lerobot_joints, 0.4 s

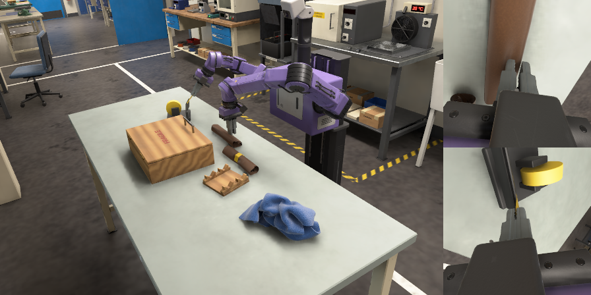R joints 140 91 66 132 -70 -113 8, 453 -388 1002, 56 -24 -79, 73 -31 61, 1. L joints 131 10 62 96 -25 -85 6, 436 -23 920, 0 0 -100, -100 -3 0, 8. Torso joints 624. Base. Camera 1118 1264 1644, -38 -79 -48, -88 47 -8
{"right_j1.pos": 139.8, "right_j2.pos": 91.0, "right_j3.pos": 66.0, "right_j4.pos": 132.0, "right_j5.pos": -69.7, "right_j6.pos": -113.0, "right_j7.pos": 7.6, "right_grip.pos": 2, "left_j1.pos": 130.6, "left_j2.pos": 9.8, "left_j3.pos": 62.2, "left_j4.pos": 95.9, "left_j5.pos": -25.3, "left_j6.pos": -84.9, "left_j7.pos": 5.5, "left_grip.pos": 9, "t1.pos": 623.7, "forward.pos": 0.0, "left.pos": 0.0, "turn_left.pos": 0.0}

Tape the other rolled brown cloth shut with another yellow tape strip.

{"right_j1.pos": 139.8, "right_j2.pos": 90.9, "right_j3.pos": 66.1, "right_j4.pos": 132.0, "right_j5.pos": -69.4, "right_j6.pos": -113.2, "right_j7.pos": 7.7, "right_grip.pos": 0, "left_j1.pos": 130.0, "left_j2.pos": 9.3, "left_j3.pos": 61.9, "left_j4.pos": 94.2, "left_j5.pos": -25.1, "left_j6.pos": -85.5, "left_j7.pos": 4.7, "left_grip.pos": 10, "t1.pos": 623.6, "forward.pos": 0.1, "left.pos": 0.0, "turn_left.pos": 0.0}
